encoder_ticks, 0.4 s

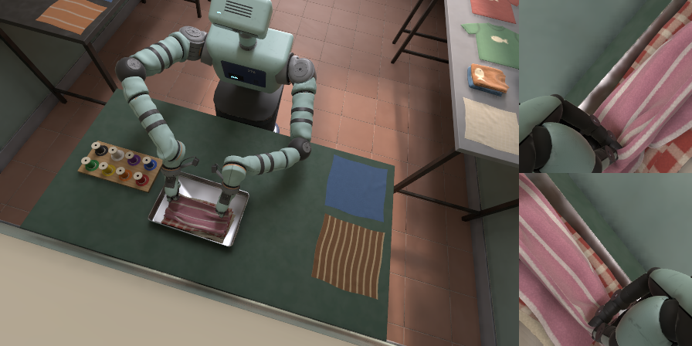R joints 119 47 -108 82 -119 54 -126, 691 -101 832, 0 0 -100, 100 9 0, 0, tips 11 41 101, 18 44 104, 1 43 104. L joints 81 32 -40 79 67 -100 77, 694 82 831, 0 0 -100, -100 5 0, 0, tips 13 -45 100, 19 -46 105, 5 -44 104. Torso joints 119. Base. Camera 936 215 1754, -42 -4 -91, -26 96 8
3407,2583,816,2986,693,2659,616,0,11,41,101,18,44,104,1,43,104,2970,2414,1588,2948,2814,906,2922,0,13,-45,100,19,-46,105,5,-44,104,119,0,0,2048

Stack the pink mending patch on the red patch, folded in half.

3421,2573,800,3025,642,2707,718,0,18,69,82,16,22,92,4,33,98,2959,2428,1595,2939,2815,958,2839,0,18,-68,83,16,-22,91,5,-33,98,119,0,0,2048
